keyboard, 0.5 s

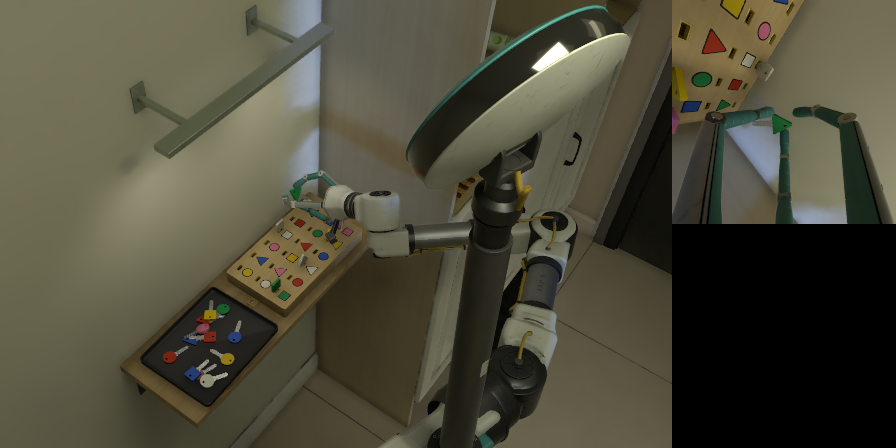R -59 1367 1318, -66 48 58, -45 -87 20, 34, tips 0 -24 200, 19 11 199, -20 13 199. Base. Camera 1514, 2 74 67, 100 -3 0

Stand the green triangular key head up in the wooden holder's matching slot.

> d10 f42 w55 k18 e10 j26 x3
